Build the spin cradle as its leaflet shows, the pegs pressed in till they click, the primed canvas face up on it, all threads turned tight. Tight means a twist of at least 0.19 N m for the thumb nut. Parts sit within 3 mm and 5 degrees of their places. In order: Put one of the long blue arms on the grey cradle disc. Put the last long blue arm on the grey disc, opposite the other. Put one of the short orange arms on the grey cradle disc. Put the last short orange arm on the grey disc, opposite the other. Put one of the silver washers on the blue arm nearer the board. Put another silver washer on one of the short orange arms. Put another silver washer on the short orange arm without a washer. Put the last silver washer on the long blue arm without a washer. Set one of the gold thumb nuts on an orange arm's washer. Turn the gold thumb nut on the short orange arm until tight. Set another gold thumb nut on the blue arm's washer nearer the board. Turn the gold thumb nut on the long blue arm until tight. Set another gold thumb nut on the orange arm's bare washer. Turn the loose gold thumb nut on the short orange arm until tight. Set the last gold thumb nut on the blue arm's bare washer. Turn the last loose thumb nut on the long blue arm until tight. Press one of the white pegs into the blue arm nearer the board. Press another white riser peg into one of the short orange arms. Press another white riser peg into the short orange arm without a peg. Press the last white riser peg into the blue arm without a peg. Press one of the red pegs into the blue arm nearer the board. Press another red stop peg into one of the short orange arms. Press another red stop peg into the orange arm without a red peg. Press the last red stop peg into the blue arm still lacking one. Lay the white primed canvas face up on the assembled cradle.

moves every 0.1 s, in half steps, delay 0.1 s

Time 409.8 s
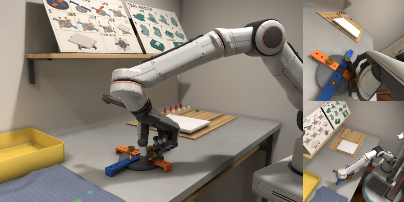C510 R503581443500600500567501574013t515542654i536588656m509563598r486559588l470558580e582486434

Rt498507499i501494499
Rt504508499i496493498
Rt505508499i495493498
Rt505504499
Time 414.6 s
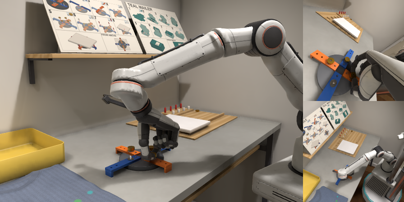C510 R503581443500600500567501574005t515547655i533583657m509563598r486559588l470558580e582486434

Rt510504498i495496498
Rt508505498i496495498
Rt507506498i498495498
Rt504498500i499502500
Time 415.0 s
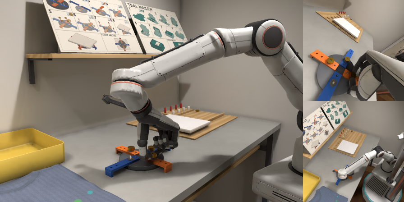C510 R503581442500600500567501574009t524543655i525585657m509563598r486559588l470558580e582486434

Rt502496500i499505500
Rt500496499i500505499
Rt493498499i506502499
Rt487502500i512498500
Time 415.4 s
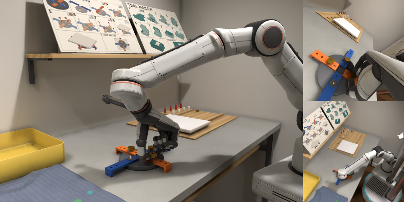C510 R503581443500600500567501574016t524540654i527590656m509563598r486559588l470558580e582486434

Rt485506500i514495500
Rt489507500i509494500
Rt497507499i503494499
Rt503507499i497493499
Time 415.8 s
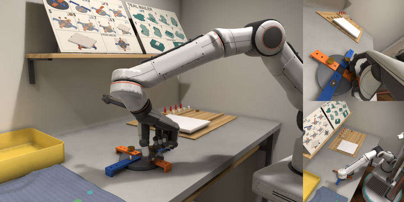C510 R503581443500600500567501574007t509546654i541584656m509563598r486559588l470558580e582486434

Rt505507499i495492498
Rt505505500i496495499
Rt505504499
Rt507503499i496497498
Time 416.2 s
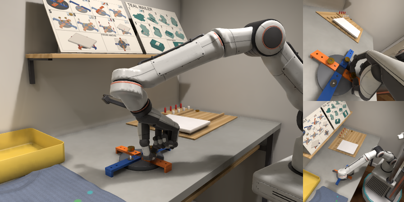C510 R503581443500600500567501574002t512549655i538581657m509563598r486559588l470558580e582486434

Rt508502498i495497497
Rt509502498i493498497
Rt510503498i493497498
Rt510504498i494496498
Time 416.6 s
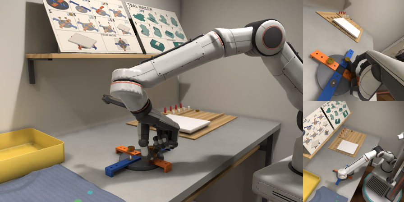C510 R503581443500600500567501574008t518545655i531584656m509563598r486559588l470558580e582486434

Rt509505498i495495498
Rt508506498
Rt504499500i498501500
Rt503496500i500504500
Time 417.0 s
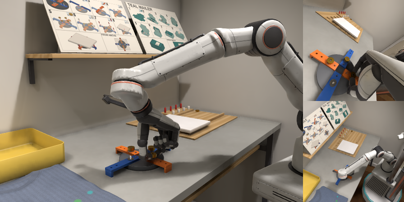C510 R503581442500600500567501574010t525543655i525585657m509563598r486559588l470558580e582486434

Rt501496499i499505499
Rt496497499i503503499
Rt489501500i509500500
Rt485504500i514496500
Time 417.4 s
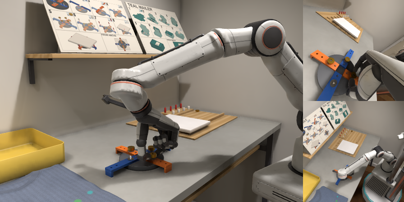C510 R503581443500600500567501574016t521540654i529590656m509563598r486559588l470558580e582486434

Rt487506500i513494500
Rt494507500i506493500
Rt501507499i499493499
Rt505508499i495492498
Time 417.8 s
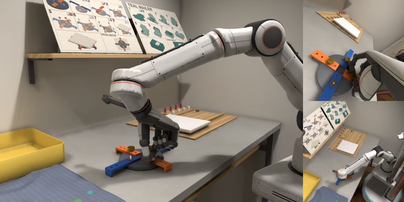C510 R503581443500600500567501574004t510548654i540581656m509563598r486559588l470558580e582486434

Rt506506499
Rt505504499i496495498
Rt506503499i495496498
Rt507503498i494497497
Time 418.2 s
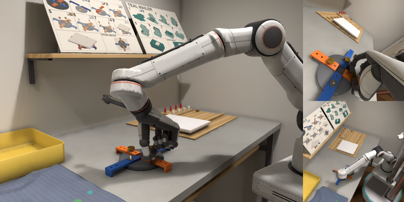C510 R503581443500600500567501574003t511549655i538581657m509563598r486559588l470558580e582486434

Rt509503498i494497497
Rt510503498i494497497
Rt510504498i494496498
Rt509505498i494495498
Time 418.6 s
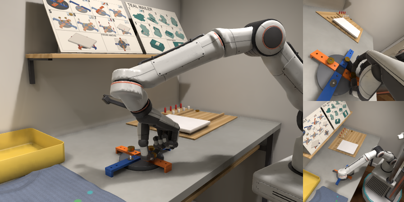C510 R503581443500600500567501574008t520545655i530585657m509563598r486559588l470558580e582486434

Rt508505498
Rt504500499i498500499
Rt503497499i500503499
Rt502495499i500504499
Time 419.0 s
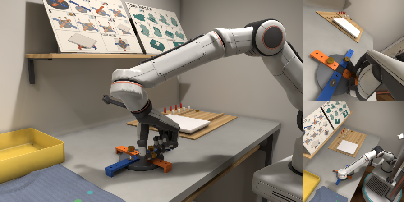C510 R503581443500600500567501574010t525543655i525586657m509563598r486559588l470558580e582486434

Rt498496500i501503500
Rt492499500i507501500
Rt486503500i513497500
Rt485506500i514494500
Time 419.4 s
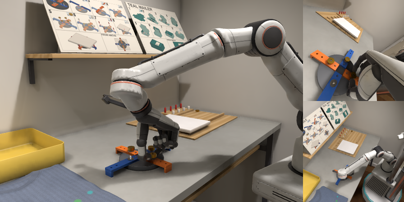C510 R503581443500600500567501574015t518540654i533588656m509563598r486559588l470558580e582486434

Rt490507500i508494500
Rt498507499i501494499
Rt504508499i496493498
Rt505507499i495493498
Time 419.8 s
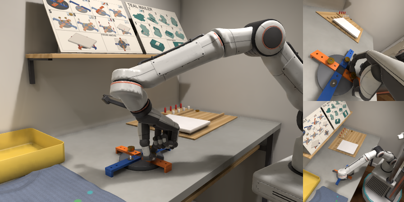C510 R503581443500600500567501574003t510548654i540581656m509563598r486559588l470558580e582486434

Rt505504500
Rt506503499i496496498
Rt507502499i495497498
Rt508502498i494497497
